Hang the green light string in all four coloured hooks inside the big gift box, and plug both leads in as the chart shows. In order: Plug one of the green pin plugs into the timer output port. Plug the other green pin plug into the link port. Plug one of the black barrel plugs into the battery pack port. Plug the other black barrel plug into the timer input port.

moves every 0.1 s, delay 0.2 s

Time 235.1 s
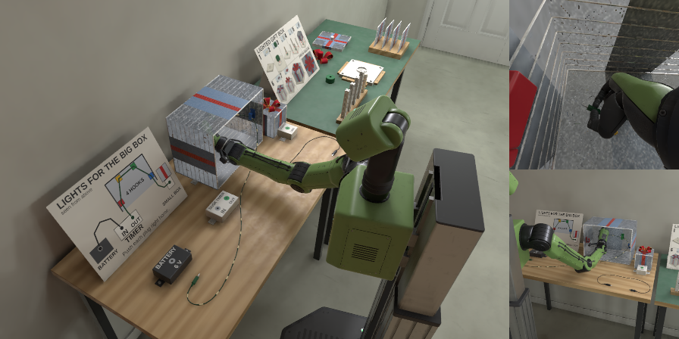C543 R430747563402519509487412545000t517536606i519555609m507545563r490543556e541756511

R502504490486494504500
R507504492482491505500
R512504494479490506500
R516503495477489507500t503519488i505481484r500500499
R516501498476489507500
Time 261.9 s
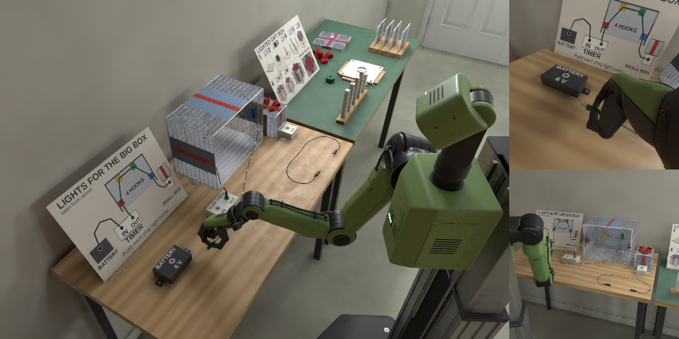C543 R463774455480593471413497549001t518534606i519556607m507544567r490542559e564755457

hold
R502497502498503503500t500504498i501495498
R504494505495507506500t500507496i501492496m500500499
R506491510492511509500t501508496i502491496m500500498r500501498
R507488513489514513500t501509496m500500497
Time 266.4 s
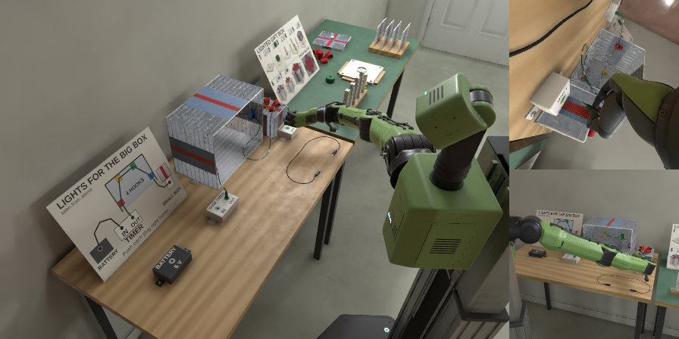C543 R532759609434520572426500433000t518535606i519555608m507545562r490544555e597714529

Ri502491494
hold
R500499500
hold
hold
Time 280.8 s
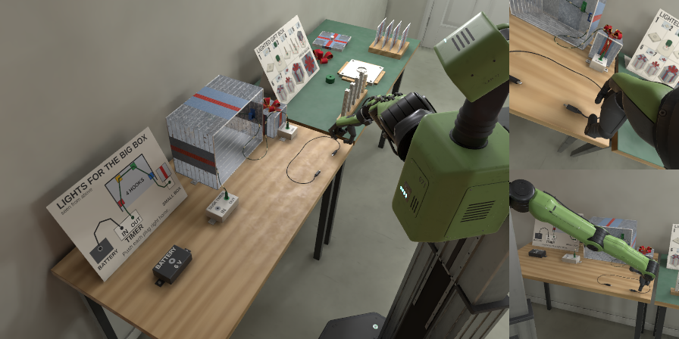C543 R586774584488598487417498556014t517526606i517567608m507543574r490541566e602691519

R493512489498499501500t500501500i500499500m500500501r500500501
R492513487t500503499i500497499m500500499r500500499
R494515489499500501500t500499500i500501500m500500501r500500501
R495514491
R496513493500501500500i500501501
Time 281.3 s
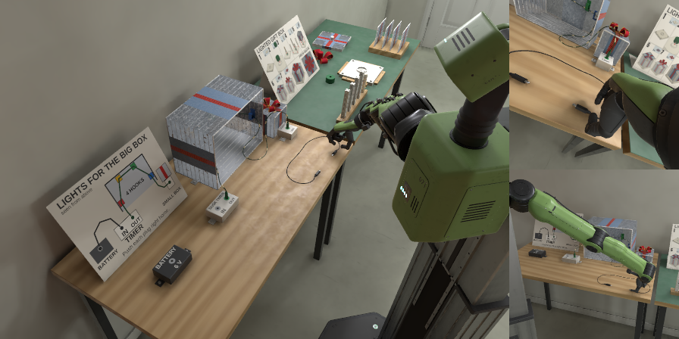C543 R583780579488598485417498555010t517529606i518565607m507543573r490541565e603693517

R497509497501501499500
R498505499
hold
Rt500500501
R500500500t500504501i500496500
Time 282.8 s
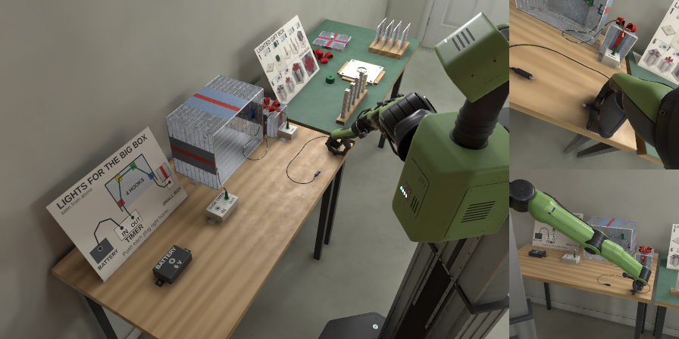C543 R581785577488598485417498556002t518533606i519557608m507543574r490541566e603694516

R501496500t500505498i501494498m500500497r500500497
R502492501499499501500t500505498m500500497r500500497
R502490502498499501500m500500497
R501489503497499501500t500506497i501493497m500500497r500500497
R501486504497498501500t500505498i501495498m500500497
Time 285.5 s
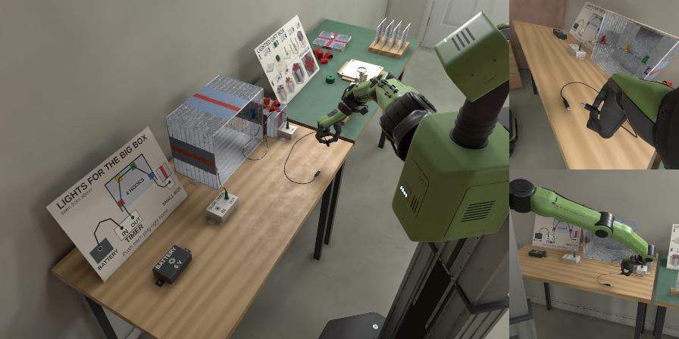C543 R565760563494596474403489479000t518535606i518555609m507545563r490543556e598674527

R475490473502475509500
R474492472502475511500
R473493472503476512500
R472494471503477513500
R472495470503479514500
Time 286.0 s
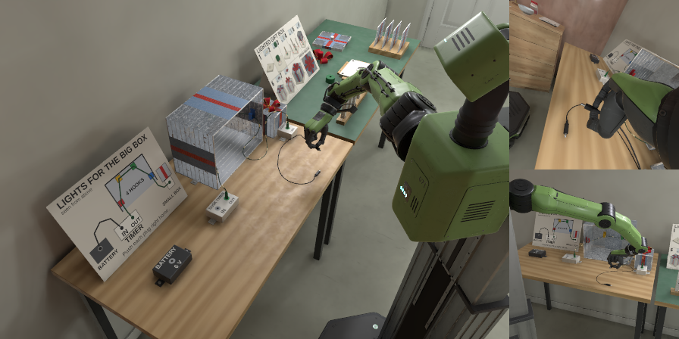C543 R552755549491596475426476437000t518535606i519555609m507545563r490544555e591667530

R472497469503480516500t501511494i503488492
R471498468504481518500m500501499
R470499468505483520500
R470500467505485521500
R469501466505488523500
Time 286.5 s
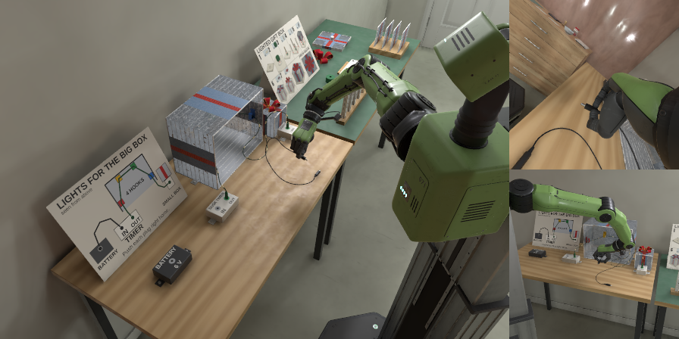C543 R536753533472593475464466413000t518535606i518555609m507545563r490544555e585664531

R468501466506491524500t501513493i503486491
R467502466506494525500t501515491i503484489
R467502465506498526500t501517490i504483488
R466503464505502526500t502519489i504481486
R465503464505506526500t502520488i504481485
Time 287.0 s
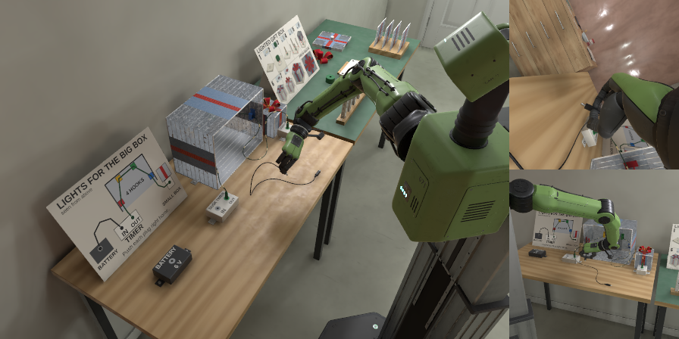C543 R517753515439576477495468405000t518535606i519555609m507546562r490544555e587670529

R463503464505509525500
R461503462505512523500
R459503460504516521500
R456503458503519519500
R453502457502520515500
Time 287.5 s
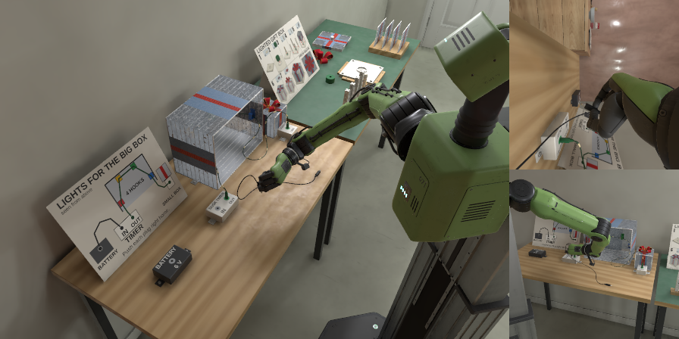C543 R496753496410543495494475403000t518535606i519555609m507546562r490544555e595693519

R451502456502520511500
R450503455502519508500
R448504454502517504500
R449505455503514500500
R450506456504511498500
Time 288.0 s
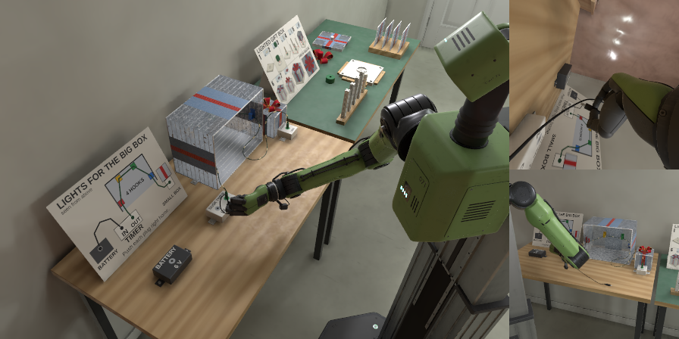C543 R470753474407520530465475409000t518535606i519555609m507546562r490544555e588722487

R451507457506508496500
R452508457508505495500
R457508460509502494500
R464507464509500494500
R474505472507499495500
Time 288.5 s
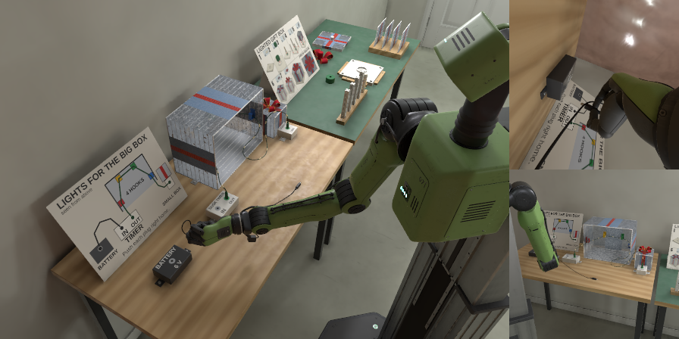C543 R443757452414519547450488414000t518536606i519555609m507546562r490544555e563727457

R483504481505499496500
R491502489
R497500495501500499500t502517490i504483488
R500500498t501512493i503487492m500500499r500500499
Rt500510495i502489494
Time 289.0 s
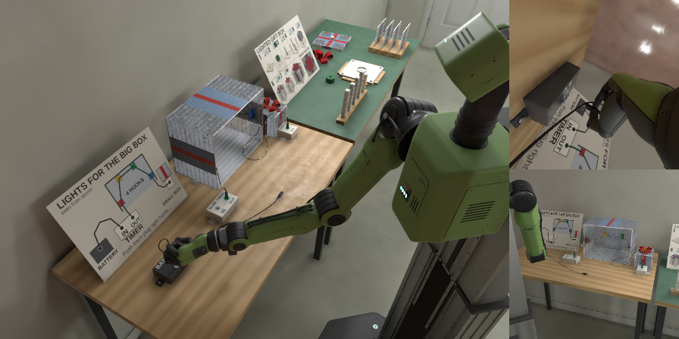C543 R432759441415520548451500413000t518536606i519555609m507546562r490544555e553724449

R500500499r499500500
R500500499500500500500t501510495m500500501r500500501
hold
hold
hold
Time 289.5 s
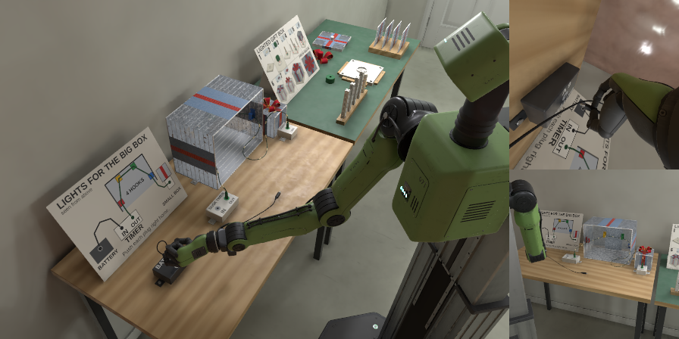C543 R432759441415520548451500413000t518535607i521555609m507546562r490544555e553724449

hold
hold
R500503500499500501500
R500506500498500502500
R500509499498500504500
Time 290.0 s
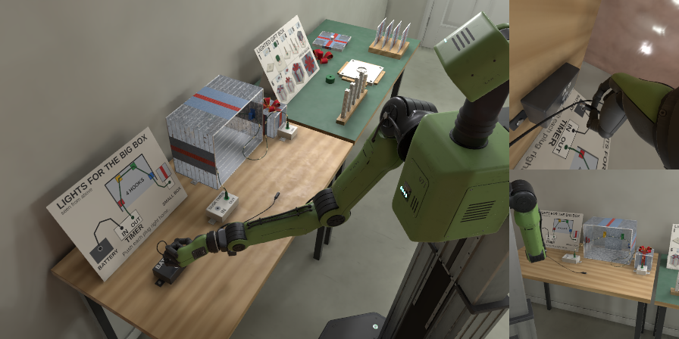C543 R432759441415520548451500413000t518535607i521555609m507546562r490544556e553724449

R500511499498500504500
R500511499498500502500
R500510500499500501500
R500509500
R500508500
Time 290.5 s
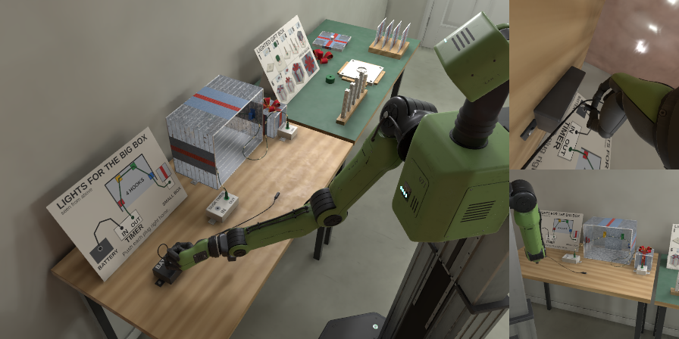C543 R432764441414518547451494413000t518535607i521555609m507546562r490544556e550722448

R500506500
R500504500
R500503500
Ri500489493
Rt501512494i500488492
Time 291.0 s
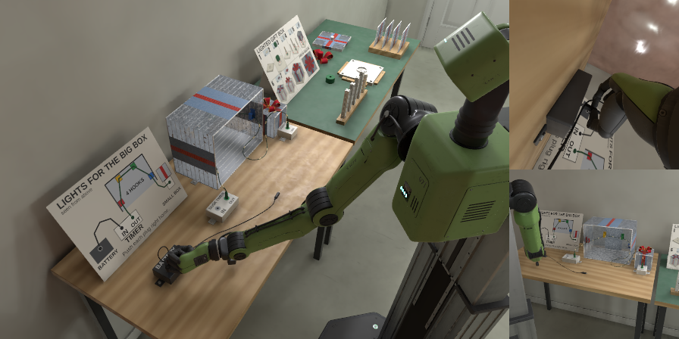C543 R432767441414517548451494413000t518535607i521555609m507546562r490544556e547721447

Rt502514493i502486491
Rt503516491i504484489
Rt502511494i503488492
R501500500499500498500
R501501500499500496500
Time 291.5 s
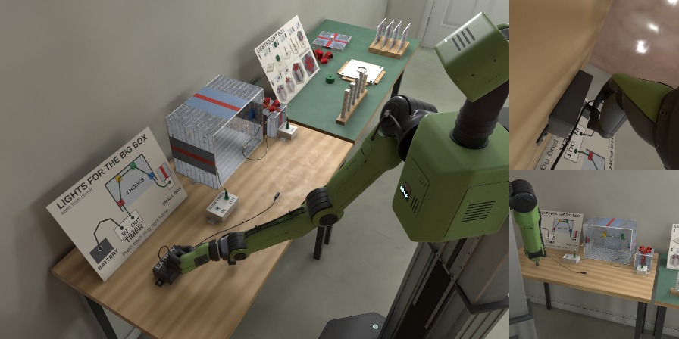C543 R432768441414517548451494413000t517535607i518555609m507546562r490544556e547721447

R502502500499501494500t502512494
R503504500499501494500t502514492i503486490
R503507500499500495500t502516491i504484489
R503510501500500497500t502517490i504483487
R503512501t503519488i504481485
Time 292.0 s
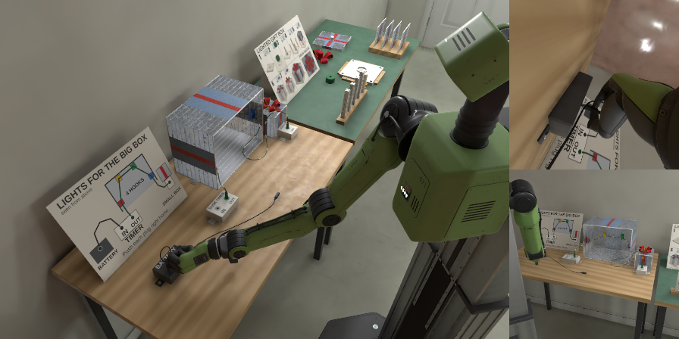C543 R433769441416525548450497414000t517535607i518555610m507546562r490544556e549722448

R503513501500500499500t504521487i505479484
R503512501
R503512501
hold
hold
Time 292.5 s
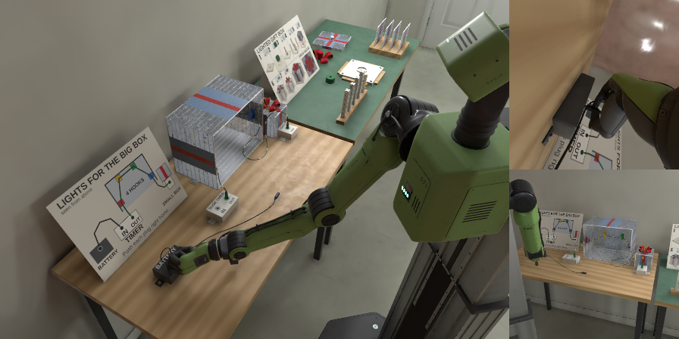C543 R433770441416525548450496414000t515536606i518555610m507546562r490544556e548721448

hold
R503506501
R502502501500500500500
R501498500i505479484
Rt504514492i503486489m500499503r500499502
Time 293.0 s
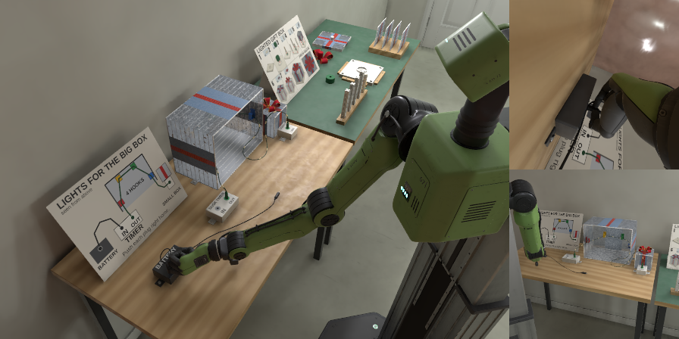C543 R433771441416526548450496414000t515536607i518555610m507546562r490544556e548722448

R501498500t502501497i500500495m500499506r500499505
Rt501493499i499510497m500498508r500496508
Rt501491500i499512498m499500506r500498508
Rt500490502i498512500m499501504
Rt500495501i499505501m500500504r500500503
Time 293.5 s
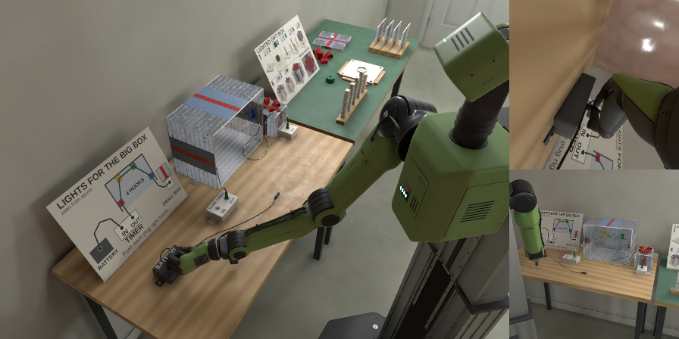C543 R433770441416526548450496414007t517531606i518563607m507544570r490540563e549722448

Ri500501500m500499503
R500500499i500498500
R504499497
R508497495500499501500
R513494493
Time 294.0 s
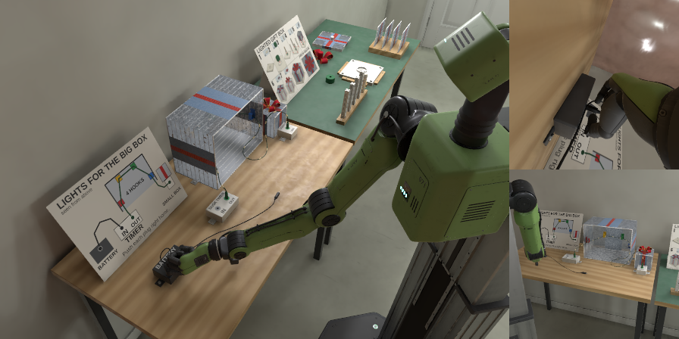C543 R434770440416526548450496414014t517526607i517567608m506543574r490540566e550722448

R517491491499499502500
R521487488499498504500
R523484487500498505500
R522481487500498504500
R519480489499499503500
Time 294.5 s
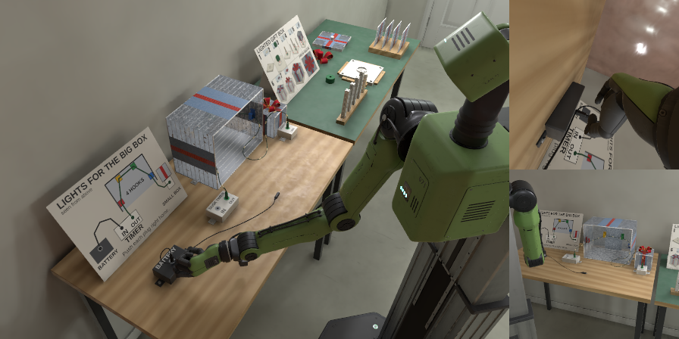C543 R443764435413522545453493412014t517526607i517567608m506543574r490540566e563728447

R514483492
R510488494
R505494497
R502498499
hold
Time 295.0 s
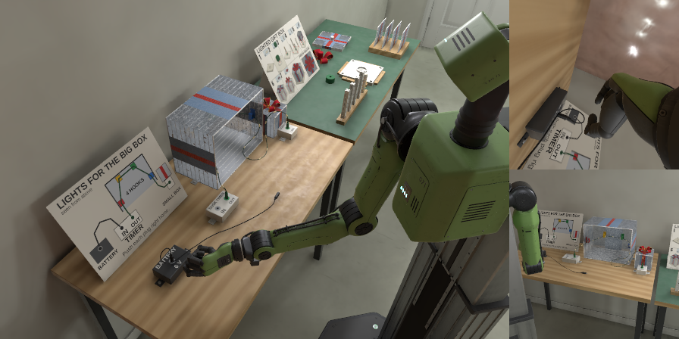C543 R450757431412520544454491412014t517526607i517567608m506543574r490540566e573730446

R500500500500500500500
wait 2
R499499499502500498500i500501500
R498497499505499495500
R496495499508499492500
R494495500511498490500
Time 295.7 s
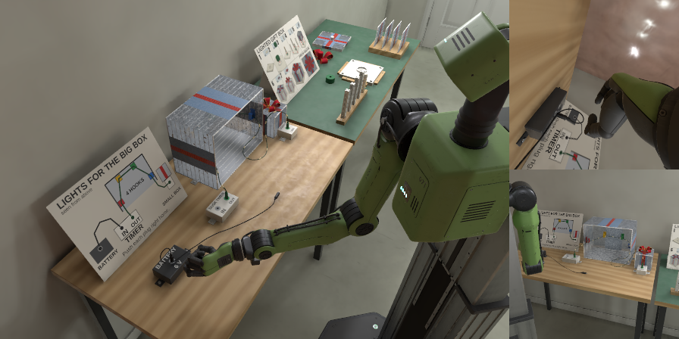C543 R450756431413521544454496411014t517526607i517568608m506543574r490540566e572730446

R492493500513497487500
R491492500515497485500
R492491500515495484500
R493491500515495483500
R493490501515494482500
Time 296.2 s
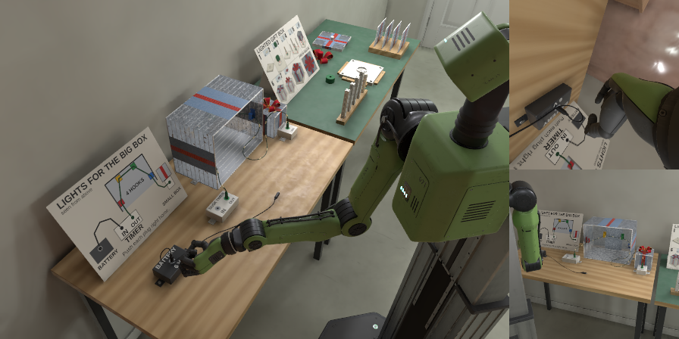C543 R446753431417531546462528412014t517526607i517568608m506543574r490540566e565728444

R493489501515493482500
R494489502515492482500
R495489502515491481500
R496489502514490481500
R496489502513490481500
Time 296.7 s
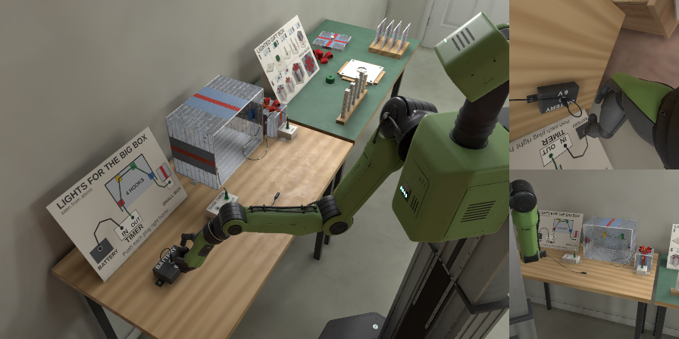C543 R443748431423545545489560421014t517526607i517568608m506543574r490540566e550722441

R496488503512489481500
R497488504511488481500
R497488504511487481500
R497487504510487481500
R497486505508486481500
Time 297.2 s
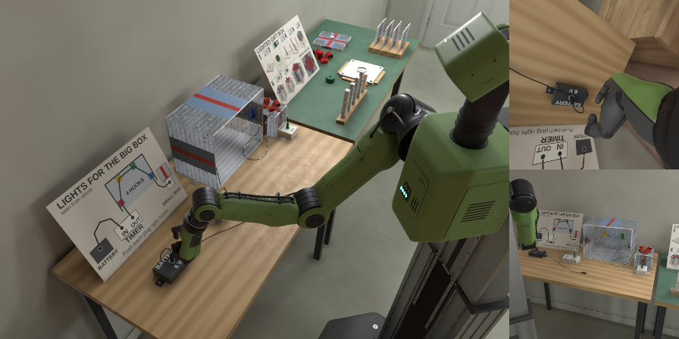C543 R442742433431560540529573438014t517526607i517568608m506543574r490540566e533711439

R497487505507485481500
R497487506506484482500
R497486506505484483500
R498487506503485485500
R498488506502486487500
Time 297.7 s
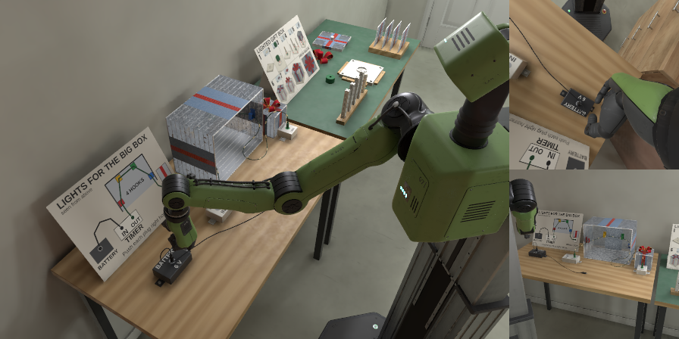C543 R440736436444577531567564462014t517526607i517568608m506543574r490540566e518693438

R499491505501489490500
R500493503500492493500
R500496501
R500498501500499499500
R500500500
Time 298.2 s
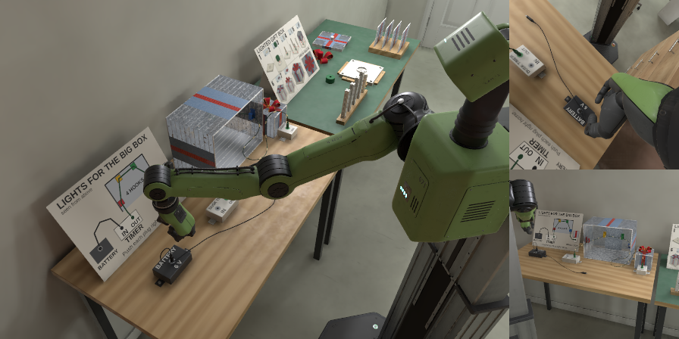C543 R440732437452585523582552476014t517526607i517568608m506543574r490540566e511682438

hold
hold
B500500499
B500500490
B500500473
R500500502 B500500455
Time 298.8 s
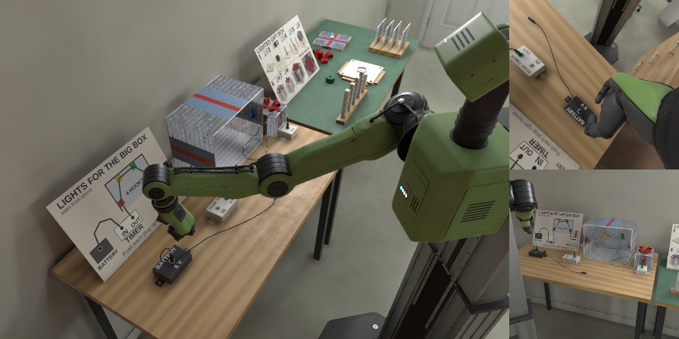C543 R440732439453585524582552476014t517526607i517568608m506543574r490540566e511682439

R501500503 B500500443
B500500440
B500500446
B500500460
B500500478
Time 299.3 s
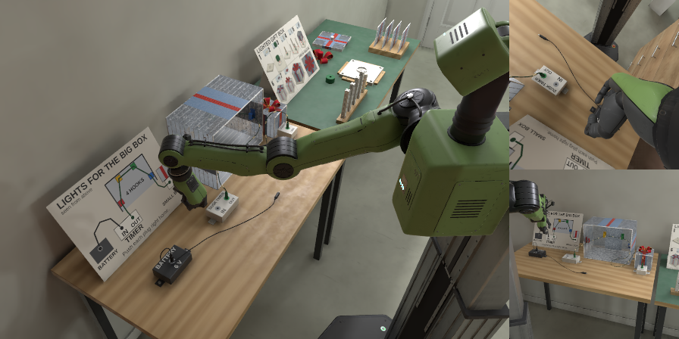C543 R450732472458585532576552461014t517526607i517568608m506543574r490540566e519682458

hold
R499500498
hold
hold
hold
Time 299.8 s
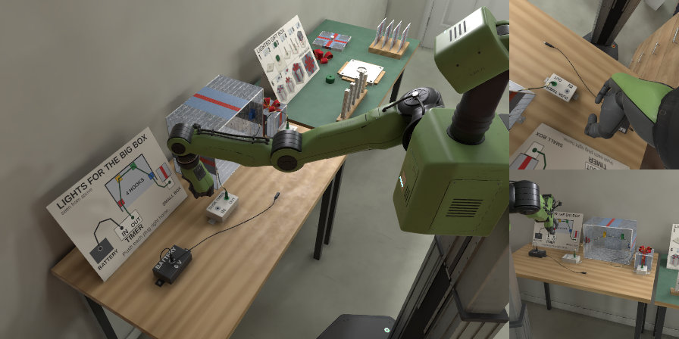C543 R452732478460585534574552458014t517526607i517568608m506543574r490540566e521682462

hold
R504502502500501497500
R510505505500502494500
R516510510500503491500
R523515515500503488500
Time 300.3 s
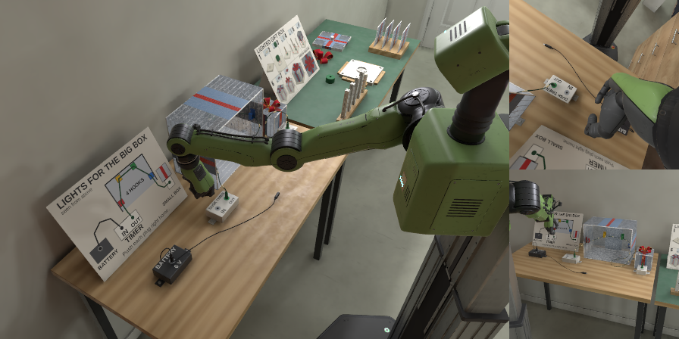C543 R454733478464586535575549457014t517526607i517568608m506543574r490540566e521681462

R530519520500504485500
R535522523500505484500
R538523523500505484500
R539524523499505484500
R539525522499505485500
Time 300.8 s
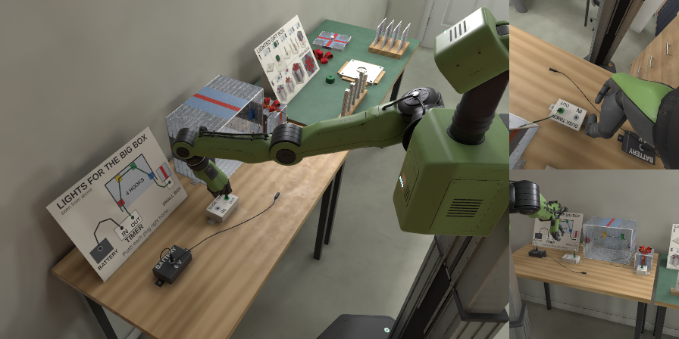C543 R471743489490593536582528450014t517526607i517568608m506543574r490540566e522681468

R539525521499504487500
R540528520499502488500
R540529518499501489500
R539529517499500491500
R539530515499499491500
